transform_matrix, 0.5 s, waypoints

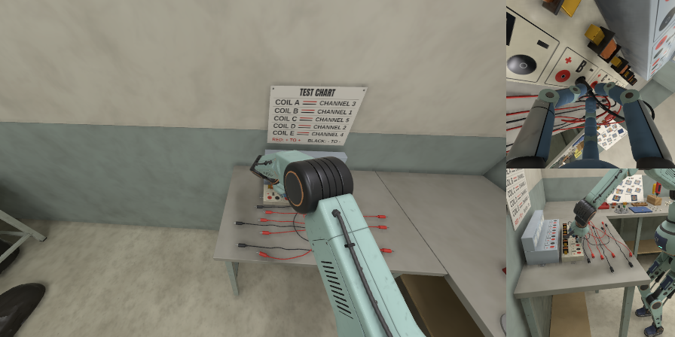R 596 49 68, 12 -65 -75, 13 -74 66, 16, tips 0 -15 146, 14 8 147, -14 8 147. Base. Camera 56 215 691, 75 5 -66, 6 -100 0
matrix: 0.983 0.133 0.125 0.596 0.182 -0.736 -0.652 0.049 0.005 0.664 -0.748 0.068; gripper: 0.016; thumb: 0.000 -0.015 0.146; index: 0.014 0.008 0.147; middle: -0.014 0.008 0.147
base: 0.000 0.000 0.000

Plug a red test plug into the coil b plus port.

matrix: 0.983 0.133 0.125 0.592 0.183 -0.736 -0.652 0.071 0.005 0.664 -0.748 0.121; gripper: 0.015; thumb: 0.000 -0.015 0.147; middle: -0.013 0.008 0.147
